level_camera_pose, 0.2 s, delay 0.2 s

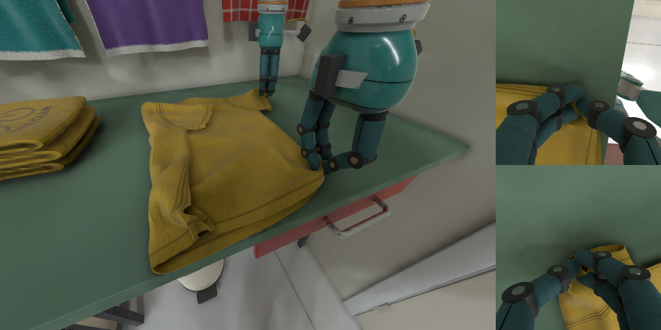R 47 145 457, -1 100 4, 0 4 -100, 0, tips 0 -7 146, 12 5 147, -12 5 146. L 109 154 178, 7 100 3, 42 0 -91, 0, tips 0 6 144, 12 -3 146, -12 -6 146. Base. Head -15 42. Camera 1043, 0 67 74, 100 0 0
R512536364499600504500504400000t500500500i500500500m500500500 L527538294507600503542500409000t500500500i500500500m500500500 B500500500 E500500

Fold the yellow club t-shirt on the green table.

R507528362498600504508504400000t500523487i500482491m500483491 L524535293516599506541499409000t500480488i500515492m500515493
